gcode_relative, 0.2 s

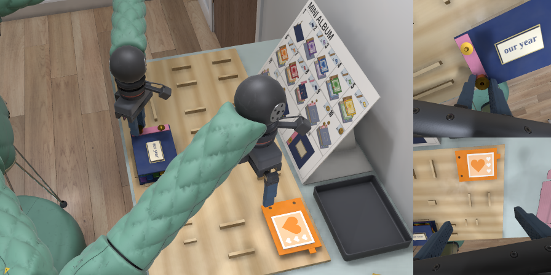R 624 -663 238, 0 0 -100, 0 -100 0, 110. L 490 -265 71, 0 0 -100, -73 -69 0, 24. Camera 290 -1255 1065, 25 64 -72, 92 -39 -2

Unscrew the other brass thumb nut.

T1 G91 G1 X0.1 Y0.1 Z0.0
T2 G91 G1 X0.4 Y-0.1 Z1.1 A0.0 B0.0 C23.7 S0.2
